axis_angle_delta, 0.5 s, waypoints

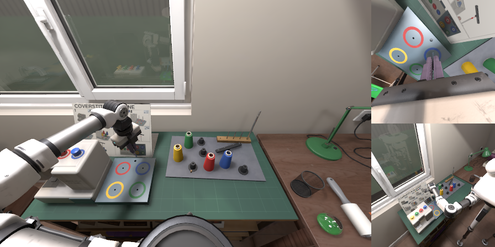R 635 243 156, 0 -1 -100, 86 -51 0, 5. Base. Head 0 42. Camera 254 0 660, 74 0 -67, 0 -100 0

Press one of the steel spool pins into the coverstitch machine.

position: -3.0 7.2 -4.0; rotation: -0.06 0.02 1.00 0.9; gripper: 0.0
base: 0.0 0.0 0.0
